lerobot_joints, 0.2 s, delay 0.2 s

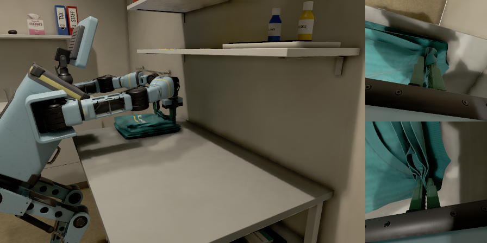R joints 132 7 -87 45 91 -92 -52, 694 -87 856, 7 5 -100, 100 1 7, 5. L joints 133 12 -88 54 90 -93 131, 683 113 858, 8 0 -100, 100 -1 8, 10. Torso joints 254. Base. Camera 31 -1339 1236, 48 83 -27, 86 -50 0
{"right_j1.pos": 132.1, "right_j2.pos": 6.9, "right_j3.pos": -86.9, "right_j4.pos": 44.9, "right_j5.pos": 91.2, "right_j6.pos": -92.0, "right_j7.pos": -52.3, "right_grip.pos": 4, "left_j1.pos": 132.9, "left_j2.pos": 12.4, "left_j3.pos": -88.3, "left_j4.pos": 53.9, "left_j5.pos": 90.2, "left_j6.pos": -93.0, "left_j7.pos": 130.9, "left_grip.pos": 9, "t1.pos": 254.1, "forward.pos": 0.0, "left.pos": 0.0, "turn_left.pos": 0.0}

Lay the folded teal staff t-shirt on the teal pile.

{"right_j1.pos": 132.0, "right_j2.pos": 5.5, "right_j3.pos": -86.8, "right_j4.pos": 41.4, "right_j5.pos": 90.2, "right_j6.pos": -90.7, "right_j7.pos": -54.5, "right_grip.pos": 33, "left_j1.pos": 132.8, "left_j2.pos": 11.0, "left_j3.pos": -88.3, "left_j4.pos": 50.8, "left_j5.pos": 89.1, "left_j6.pos": -91.9, "left_j7.pos": 129.2, "left_grip.pos": 33, "t1.pos": 254.0, "forward.pos": -0.1, "left.pos": 0.0, "turn_left.pos": 0.0}
